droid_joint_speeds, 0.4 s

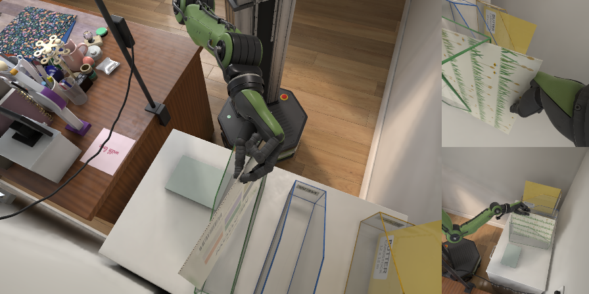R joints 10 26 102 -39 -57, 623 -380 365, 61 -74 -27, 76 65 -7, 0, tips 15 42 124, 22 54 125, 6 53 125, -10 43 56. Torso joints 915. Camera 777 -441 794, -45 9 -89, 35 93 -8

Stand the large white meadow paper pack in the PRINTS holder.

[0.00, -0.09, -0.32, 0.27, -0.05, 1.00, 0.000, 0.000, 0.000, 0.000, 0.000, 0.000, 0.000, 0.000, 0.000, 0.000, 0.000, 0.000, 0.000]
